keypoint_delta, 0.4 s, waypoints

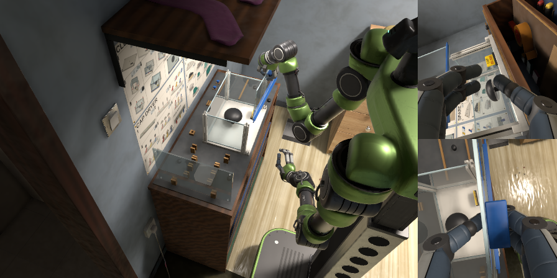R 274 946 1190, 16 93 32, 89 0 -45, 0, tips 0 -8 145, 12 6 147, -12 6 146. L 357 1257 966, -13 3 99, -42 91 -8, 15, tips 0 16 145, 12 -15 146, -12 -15 146. Base. Camera 2105, 0 76 65, 100 0 0

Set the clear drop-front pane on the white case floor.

R528643446477500502478503506t500522487i500478488m500483491 L500500500502496500498504499i500500500m500501500 B500500500
